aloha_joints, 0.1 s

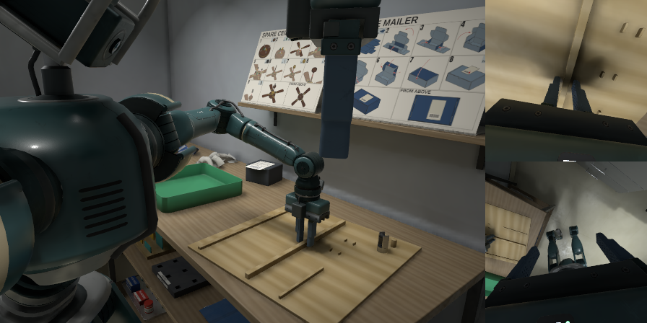R joints 150 20 -121 84 -35 95 -130, 405 -99 423, 0 0 -100, 0 -100 0, 110. L joints 108 85 -127 108 85 -71 -99, 364 441 28, 1 0 -100, 84 -54 1, 24. Torso joints 359. Base. Camera 398 -421 477, -23 94 -26, 97 24 1
[1.877, 1.483, -2.217, 1.892, 1.478, -1.232, -1.723, 0.22, 2.626, 0.353, -2.108, 1.464, -0.619, 1.664, -2.265, 1.00, 0.359, 0.000, 0.000, 0.000]

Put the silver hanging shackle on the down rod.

[1.936, 1.503, -2.140, 1.905, 1.518, -1.361, -1.669, 0.22, 2.626, 0.353, -2.108, 1.464, -0.619, 1.664, -2.265, 1.00, 0.359, 0.000, 0.000, 0.000]
